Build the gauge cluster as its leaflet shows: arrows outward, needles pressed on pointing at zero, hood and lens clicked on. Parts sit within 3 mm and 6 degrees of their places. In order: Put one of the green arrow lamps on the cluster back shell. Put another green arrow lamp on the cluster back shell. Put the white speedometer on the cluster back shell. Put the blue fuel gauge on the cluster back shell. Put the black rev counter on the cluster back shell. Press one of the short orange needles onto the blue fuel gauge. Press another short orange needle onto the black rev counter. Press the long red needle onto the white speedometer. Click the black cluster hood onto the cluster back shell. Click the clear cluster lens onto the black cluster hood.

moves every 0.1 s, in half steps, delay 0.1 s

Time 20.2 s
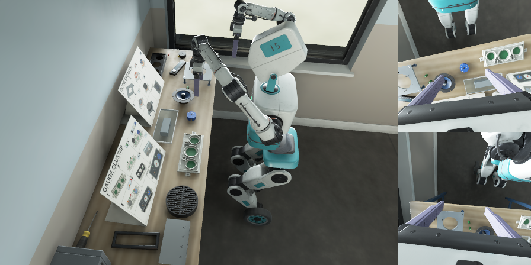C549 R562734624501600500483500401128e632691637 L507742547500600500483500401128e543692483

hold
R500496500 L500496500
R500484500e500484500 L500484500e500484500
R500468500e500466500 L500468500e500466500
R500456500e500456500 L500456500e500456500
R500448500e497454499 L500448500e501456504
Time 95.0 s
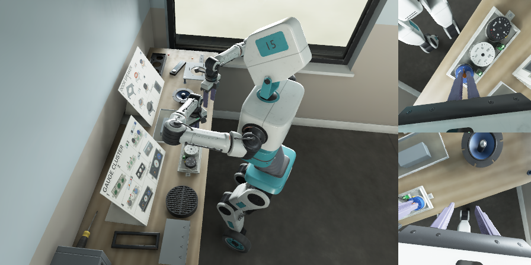C549 R524776553500600500557500582065e579714603 L503794504500600500421500438012e481707435

hold
L500506500
L500510500500500500511
L500508500
hold
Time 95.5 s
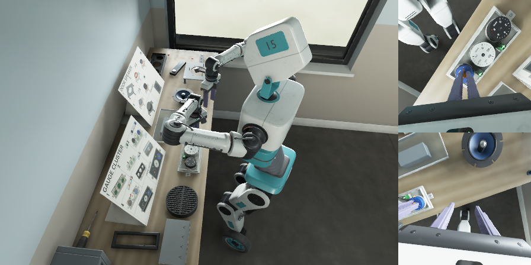C549 R524776553500600500557500582065e579714603 L503794504500600500421500438012e481707435

hold
hold
hold
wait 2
L500480500
L500458500e506470492
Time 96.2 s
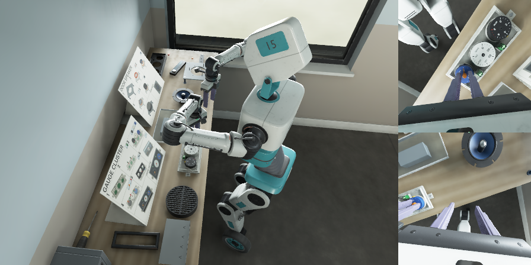C549 R524776553500600500557500582065e579714603 L503795504500600500422500438023e481707435

L500438500
L500428500
L500434500500500500500
L500452500
L501474502
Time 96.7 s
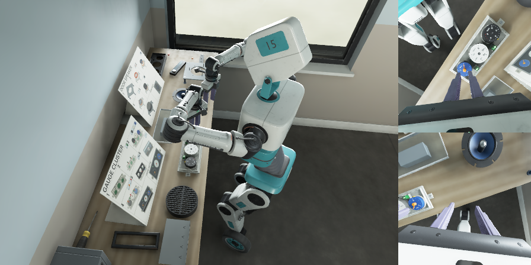C549 R524776553500600500557500582065e579714603 L503779504500600500421500438023e483699432

hold
L500500500
hold
hold
B500500495
B500500487
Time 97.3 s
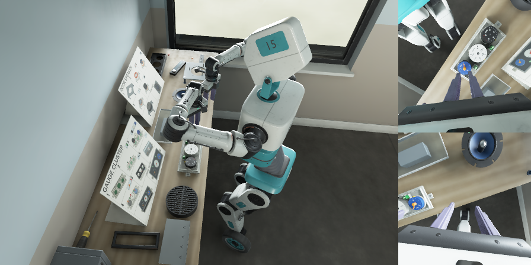C549 R524776553500600500557500582065e579714603 L503776504500600500421500438023e483698432

B500500478
R501500502 L501500502 B500500469
B500500460
B500500452
R503500501 B500500445
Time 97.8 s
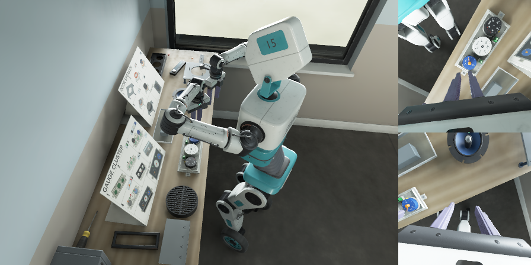C549 R531776560500600500564500577065e591714604 L505776513500600500416500446023e480698443

L501500502 B500500439
B500500433
B500500428
B500500425
B500500422
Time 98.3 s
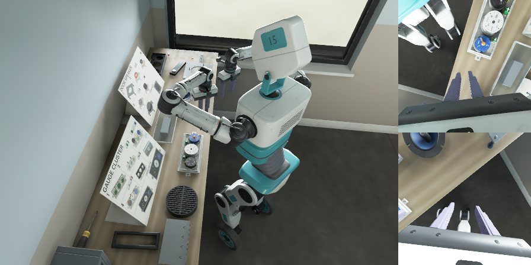C549 R553776573500600500581500559065e622714602 L517776534500600500405500468023e475698473

B500500420
B500500419
B500500420
B500500421
B500500423
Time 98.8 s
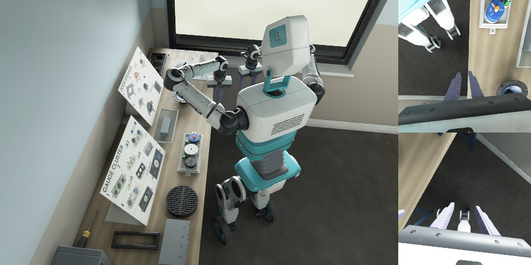C549 R584776582500600500595500532065e659714589 L537776556500600500400500497023e479698510

B500500427
B500500432
B500500438
B500500444
B500500450
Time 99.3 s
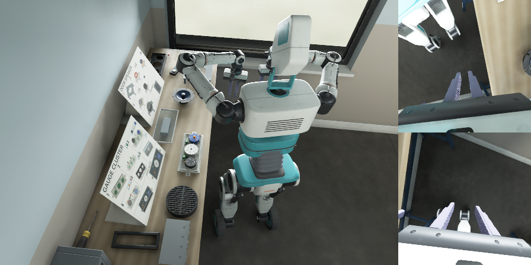C549 R613776582500600500600500505065e686714569 L561776569500600500403500524023e492698541

B500500458
R498500501 B500500467
B500500475
L497500499 B500500484
R498500501
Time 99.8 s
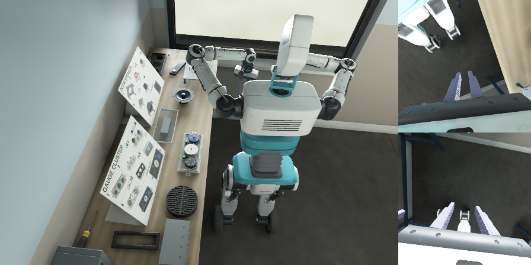C549 R628776579500600500600500490065e699714555 L575776574500600500408500539023e503698556

B505500501
B514500506
B525500510
B535500514
B544501517
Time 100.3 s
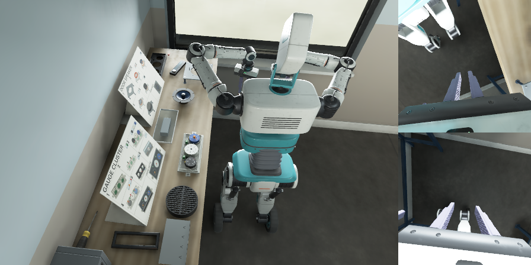C549 R627776585500600501600500491065e698714561 L574776579500600500408500538023e502698561

B552501520
B558501522
L499502503 B563501524
B566502525
B566502526
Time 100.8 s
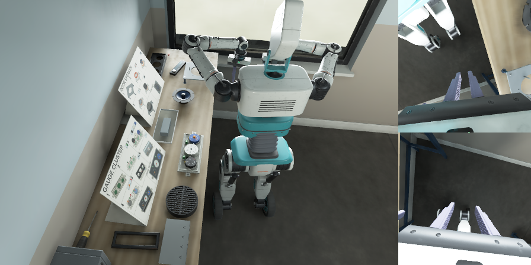C549 R619776616500600500600500499065e691714598 L566776606500600500405500531023e496698582

B565502526
B562501525
B558501523
B552501520
B545501517
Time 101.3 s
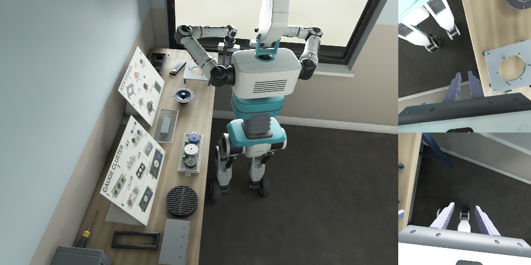C549 R605776652500600500600500508065e679714641 L553776638500600500402500522023e485698607

B536501514
B527500511
B516500507
hold
hold
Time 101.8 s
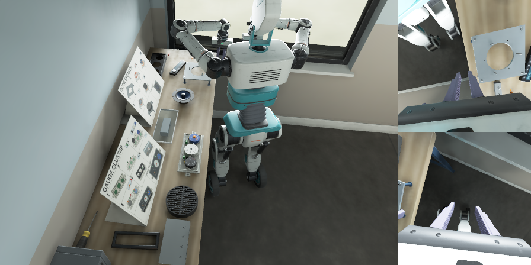C549 R596776670500600500599500513065e670714663 L545776653500600500401500517023e479698619

hold
hold
hold
hold
L496500501
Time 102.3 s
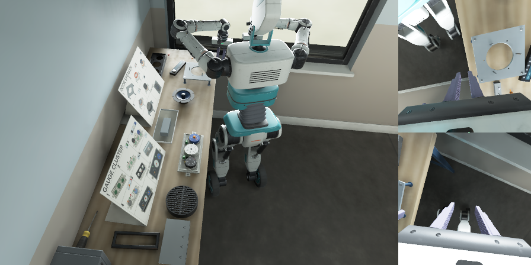C549 R596776670500600500599500513065e671714663 L545776653500600500401500517023e479698619

L477502514500498500500
L452506528500494500503
L432508541500492500500
L420508550500492500500
L416508557500490500500
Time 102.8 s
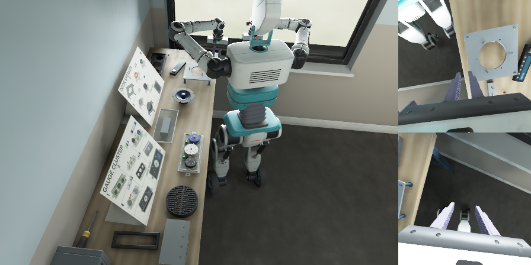C549 R596776670500600500599500513065e670714663 L536777659500600500401500513023e475701616

L419508560500490500500e485512488
L423508565501490502500e495508497
L426508571503490501500e503510508
L435510576501490502500e515510520
L443510582501490502500
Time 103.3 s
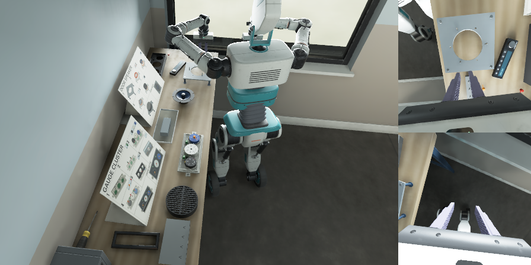C549 R596776670500600500599500513065e671713663 L514779676501600500400501504026e472705614

L453512587503492501500
L460518591503492501500
L467536587503490501500
L474554574503490501500
L484560547503492501500
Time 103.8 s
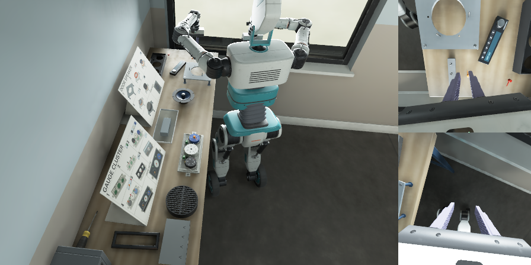C549 R596776670500600500599500513065e670714663 L501784699501600499400500495026e483711626

L494556525503494501500
L499534511
hold
hold
hold
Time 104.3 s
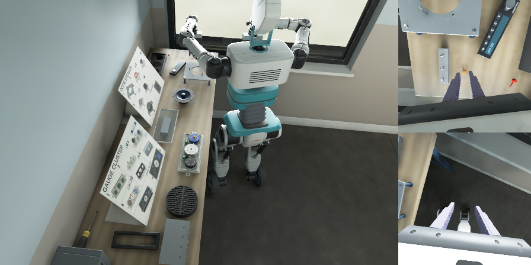C549 R596776670500600500599500513065e670714663 L498795705500600500400500491026e489719631

L502518499500502500500e503502501
L501536497500504500500
L501540497
L500530500
L501516502
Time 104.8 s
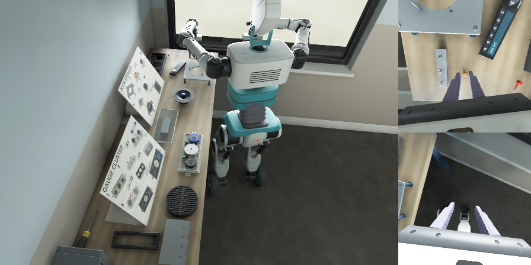C549 R596776670500600500599500513065e670714663 L498801705500600500400500492026e489721631

hold
hold
L500498500500500500481
hold
L500500500
hold
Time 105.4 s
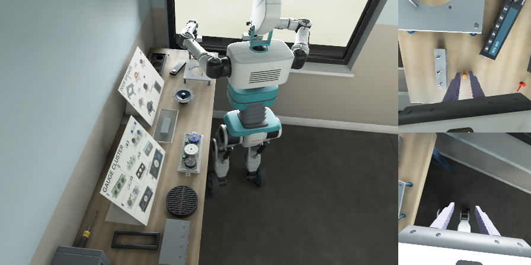C549 R596776670500600500599500513065e670714663 L499803705500600500400500492026e489722632

hold
hold
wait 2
R500474500 L499474498
R500448500 L499446498
R498438501 L500420494
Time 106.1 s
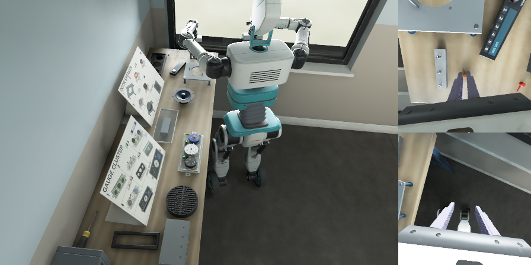C549 R596774670500600500599500513065e670713663 L499801705500600500400500492012e489721631

R500446500 L500408487e487448487
R500468500 L498404480e484442482
R500490500 L496406470
L496410461
L496412457
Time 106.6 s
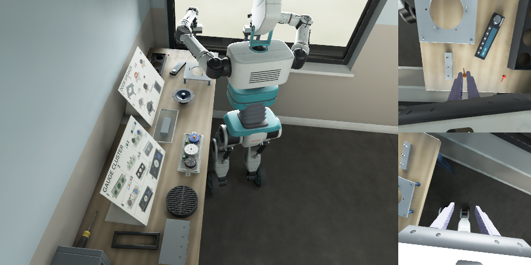C549 R596763670500600500599500513065e670708662 L498777701500600501400500492012e484708626

L495414453
L496418451e477458463
L496432457
L496448468
L499472484
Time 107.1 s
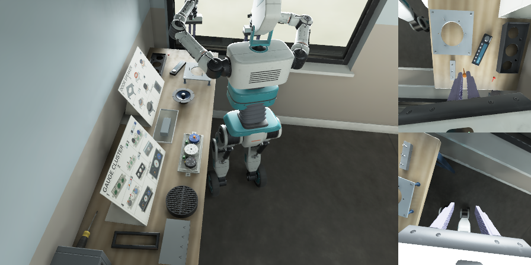C549 R596763670500600500599500513065e669708662 L497755688500600501400500492012e477697616

hold
hold
L500502500
hold
B499500501
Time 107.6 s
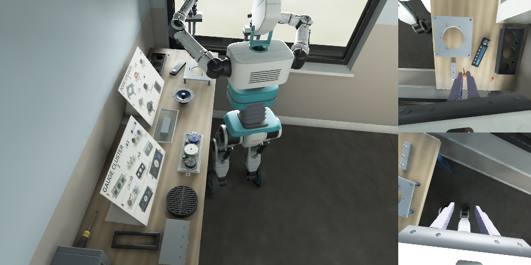C549 R596763670500600500599500513065e669708662 L497751686500600500400500492012e476696615

B500500505
B500500511
B500500517
B500500522
L499500498 B500500527
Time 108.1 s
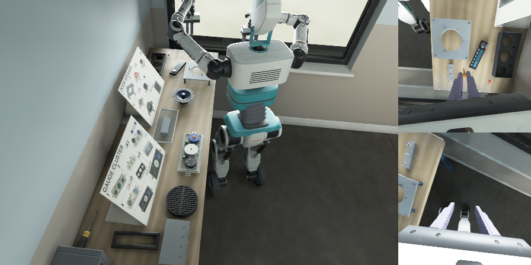C549 R592763671500600500599500517065e666708665 L492751682500600500401500488012e475696611

B500500533
R498500501 L497500499 B500500538
B500500543
B500500548
B500500553
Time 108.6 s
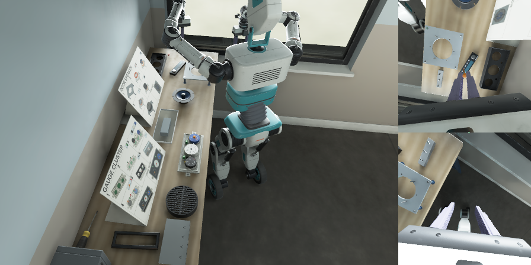C549 R576763670500600500595500531065e652708674 L476751667500600500403500474012e469696595

B500500557
B500500561
R499500498 L499500498 B500500565
B500500569
B500500572
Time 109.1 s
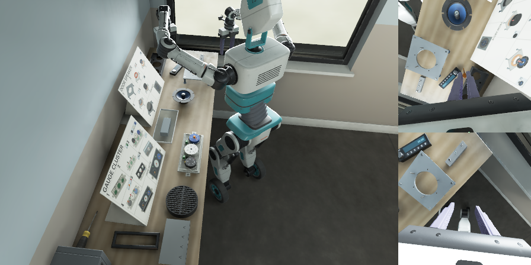C549 R553763664500600500586500552065e627708685 L456751638500600500412500453012e465696567

B500500575
B500500577
B500500579
B500500581
B500500583
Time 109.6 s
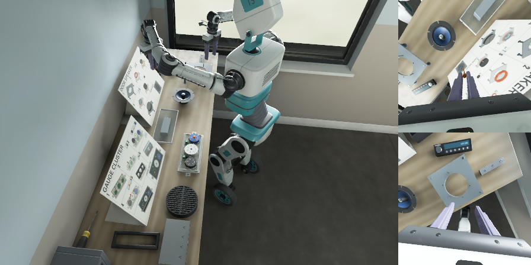C549 R525763648500600500567500574065e591708690 L440751596500600500429500429012e470696532

B500500584
B500500585
B500500585
B500500585
B500500584
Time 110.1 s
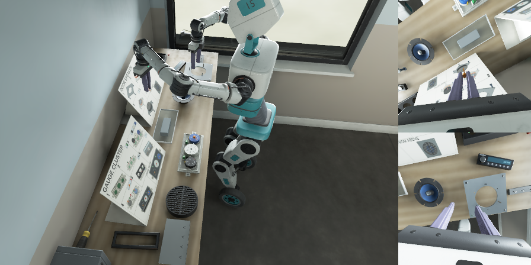C549 R504763626500600500542500591065e551708684 L438751551500600500453500412012e487696495

B500500584
B500500583
B500500581
B500500579
R500500500 B500500577
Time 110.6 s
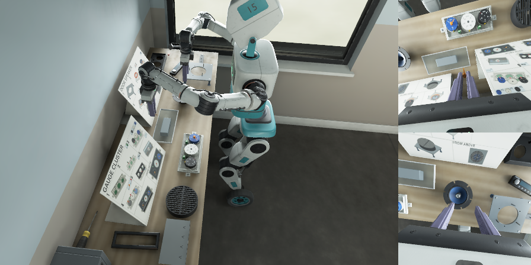C549 R488763593500600500509500600065e515708666 L452751500500600500486500401012e514696466

B500500574
B500500571
B500500568
B500500565
B500500561
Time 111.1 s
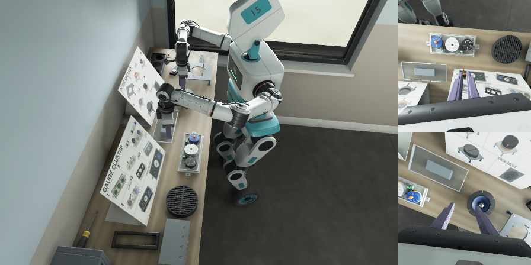C549 R484763567500600500484500599065e490708641 L472751468500600500511500401012e544696449

B500500556
B500500552
B500500547
L498500501 B500500542
B500500537
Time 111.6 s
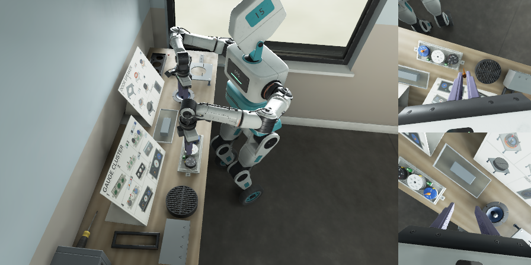C549 R487763543500600500462500592065e476708618 L497751443500600500533500406012e570696442

R499500503 B500500533
B500500527
B500500521
B500500516
L499500503 B500500511
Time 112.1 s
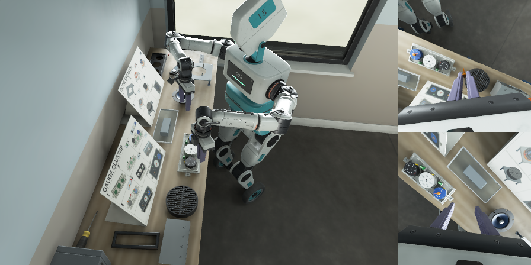C549 R490763532500600500452500588065e471708605 L510751434500600500543500410012e584696440

hold
hold
hold
hold
hold
L492516515500518500500
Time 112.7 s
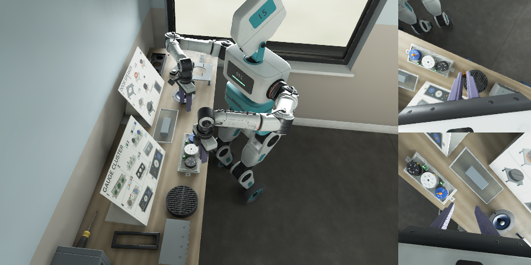C549 R490763531500600500451500587065e470708603 L512751434500600500544500410012e586696440

L484534535500538500500
L478548547500554500500
L474556555500564500500
L473560559500568500500e474522504
L473560559500568500500e473520507
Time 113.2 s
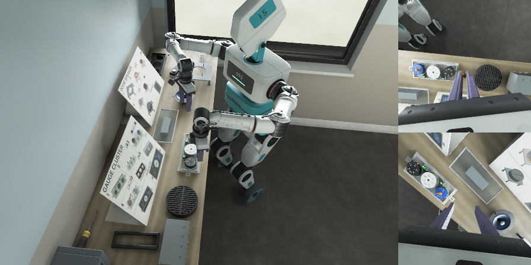C549 R490763531500600500451500587065e470708603 L508761443500600500508500400012e582700440

L474562557501568502500e471524507
L476564554502568499500e472528509
L477566552502568499500
L479568545501566502500
L485564532501554502500
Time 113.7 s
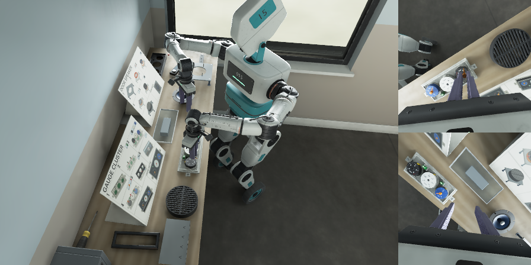C549 R490763531500600500451500587065e470708602 L501778458501600500445501416012e574707443

L491552518500538500500
L496530506500518500500
hold
hold
hold
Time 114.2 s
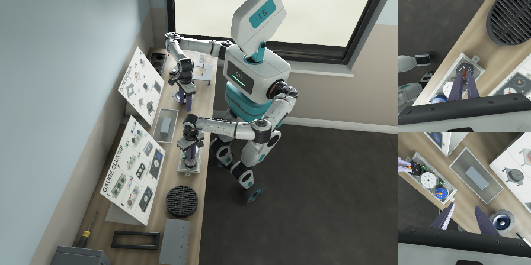C549 R490763531500600500451500587065e470708602 L498790463500600500423500436012e570714444

L500506500
L500514500
L500516500
L500514500
L500516500
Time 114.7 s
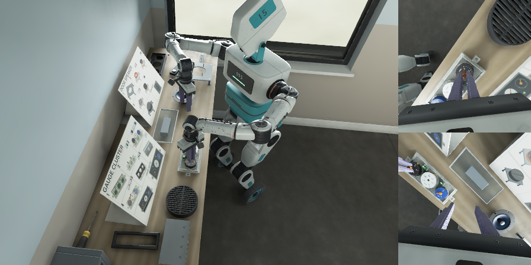C549 R490763531500600500451500587065e470708602 L498792463500600500423500436012e570715444

L500520500
L499526498e500506500
L500532500e498510501
L500536500e500512500
hold
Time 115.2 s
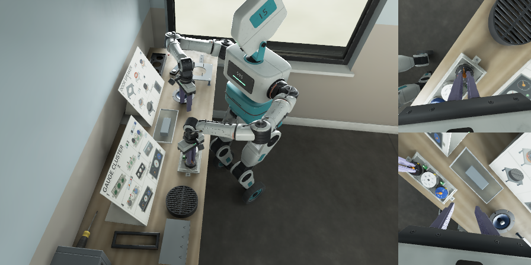C549 R490763531500600499451500587065e470708602 L498795463500600500423499436012e570716444

L502514499
L502492499
L500488500500502500500
hold
hold
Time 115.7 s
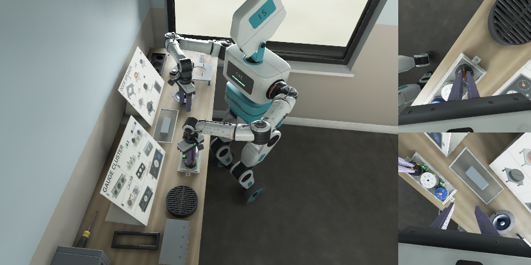C549 R490764531500600500451500587065e470708603 L498794463500600500423500436012e570715444

hold
L500506500
L500512500500500500511
hold
L500502500
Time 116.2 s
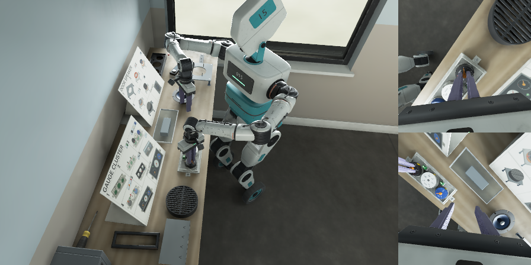C549 R490763531500600500451500587065e470708603 L498794463500600500423500436012e570716444

hold
hold
hold
hold
hold
R495504529500498500497 L502474499
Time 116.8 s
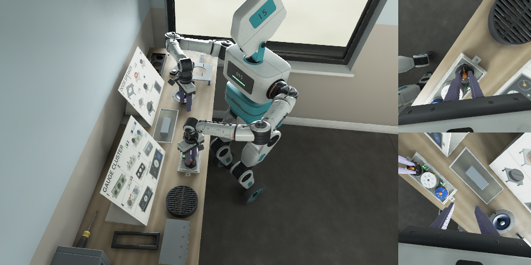C549 R490763531500600500451500587065e470708602 L498795463500600500423500436023e570716444

R487506563500494500490 L508448497
R483508590500492500500 L534436493
R481510601500490500485 L563442488e560462472
R480510606502490499500 L585454483
R481510609502490499494 L593466482
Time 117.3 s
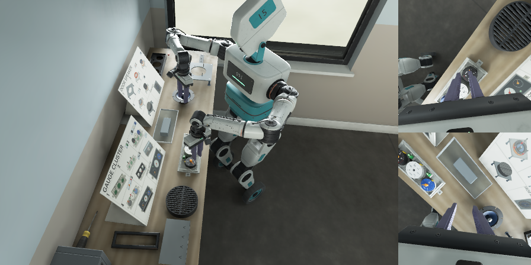C549 R486765551500600499445501584050e470711621 L508782461499600500423499436023e578709440

R481512607502490499500 L595474481
R479512608502490499494 L597478481
R479512608503490501500 L599480480
R479510608503490501494 L599482480
R479510608502490499500 L599482480
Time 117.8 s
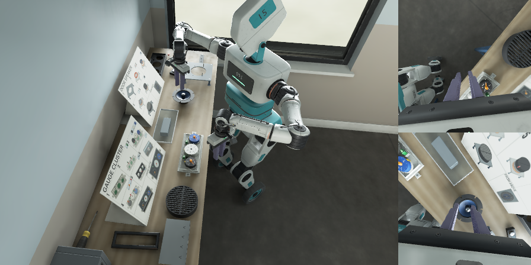C549 R480768581500600499437500578032e482718652 L534775456499600500423499436023e603708432

R479512608502490499494 L599484480
R481512607503490501500 L599482480
R481510607503490501500 L597482481
R479510608502490499500e585516554 L581486484
R479510608502490499500e581520541 L561490488e558514515
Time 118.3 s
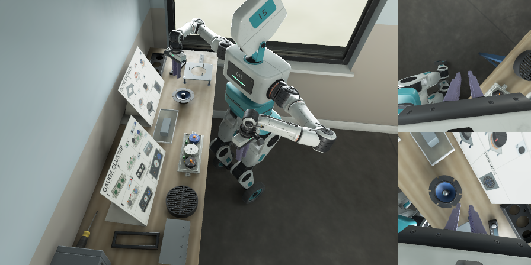C549 R474771611500600499430500572026e505722674 L560770451499600500423499436023e631713433

R479512608503488501500e574518533 L534494493e530502509
R479512608503488501500
R479512608502490499500e564494521
R478510606502490499500e558476515 Le497500499
R479510608503490501500e547480510
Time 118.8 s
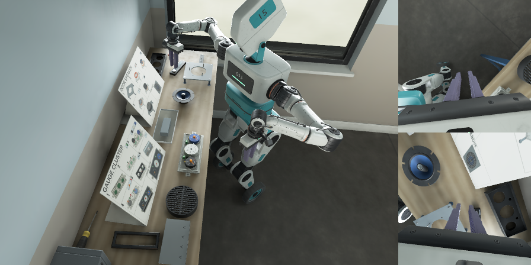C549 R469774640501600499424501565026e526725683 L566769450500600500423500436023e639715435

R479510608503490501500
R479510608501488502500 L500500500
R481510607502488499500
R480512606502490499500e503502501
R478512606503490501500
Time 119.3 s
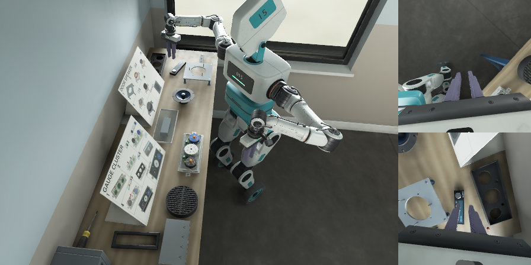C549 R463777670501600499418501557026e535722685 L566769450500600500423500436023e639715435

R478512606503490501500
R478512606503488501500
R477516604503488501500e473502496
R477524604502490499500e463508491
R478538598502490499500
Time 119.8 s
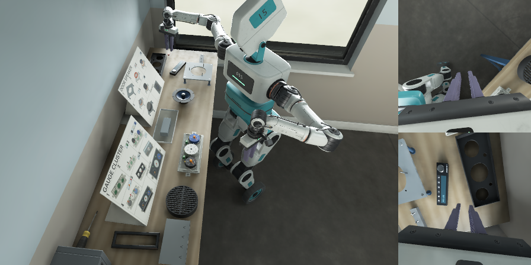C549 R457781699500600499413501549026e531722684 L566769450500600500423500436023e639715435

R480552587503490501500
R484560560503490501500
R490558533503492501500
R493534511
R496510501
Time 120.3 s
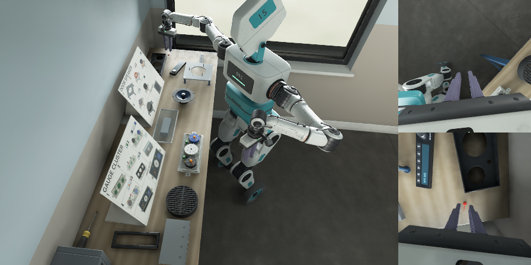C549 R454795716501600500409501542026e520723681 L566769450500600500423500436023e639715435

hold
hold
R499520496500498500500
R500536494
R498536494
